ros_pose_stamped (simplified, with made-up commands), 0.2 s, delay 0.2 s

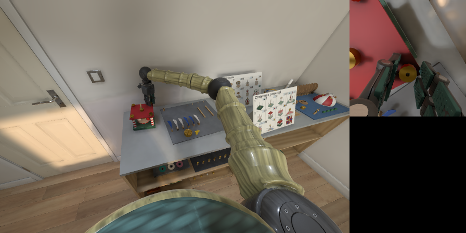R 912 -114 949, -1 2 -100, 53 -85 -2, 34. Base. Head -21 42. Camera 128 -30 1493, 69 -26 -68, -35 -94 0
pose: {position: {x: 0.9116, y: -0.1144, z: 0.9489}, orientation: {x: -0.961, y: -0.277, z: 0.003, w: 0.009}}
gripper: {position: 0.0344}
base: {forward: 0.0000, left: 0.0000, turn_left: 0.000}
head: {pan: -0.359, tilt: 0.741}

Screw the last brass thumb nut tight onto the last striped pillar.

pose: {position: {x: 0.9126, y: -0.1140, z: 0.9494}, orientation: {x: -0.961, y: -0.278, z: 0.005, w: 0.006}}
gripper: {position: 0.0005}
